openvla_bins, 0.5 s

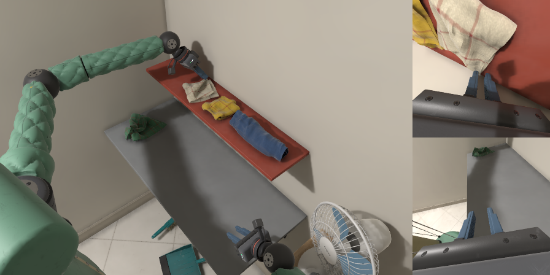R 97 325 1084, -53 -11 84, 78 -45 44, 28. L -11 -268 1384, 66 54 52, -41 -32 85, 15. Base. Camera 1164, 0 -69 -72

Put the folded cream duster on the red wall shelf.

128 128 128 128 128 128 65 115 119 124 134 112 141 34 128 128 128
